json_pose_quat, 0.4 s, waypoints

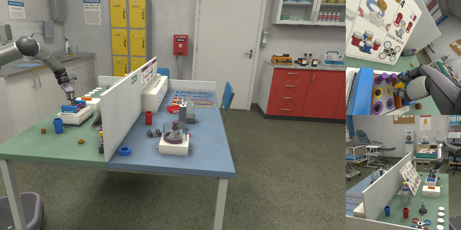R 496 -79 123, 7 -1 -100, 27 -96 3, 8, tips 12 27 105, 20 47 106, 5 49 105, -9 36 47. Base. Camera 471 -1561 560, 39 85 -34, 91 -40 3
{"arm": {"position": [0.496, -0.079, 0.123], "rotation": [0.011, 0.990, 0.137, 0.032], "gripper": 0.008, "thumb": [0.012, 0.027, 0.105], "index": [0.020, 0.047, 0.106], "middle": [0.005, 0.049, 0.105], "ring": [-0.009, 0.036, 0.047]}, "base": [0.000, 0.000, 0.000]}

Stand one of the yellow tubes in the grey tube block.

{"arm": {"position": [0.496, -0.079, 0.111], "gripper": 0.000, "thumb": [0.016, 0.043, 0.100], "index": [0.017, 0.035, 0.101], "middle": [0.005, 0.045, 0.104], "ring": [-0.009, 0.037, 0.047]}}
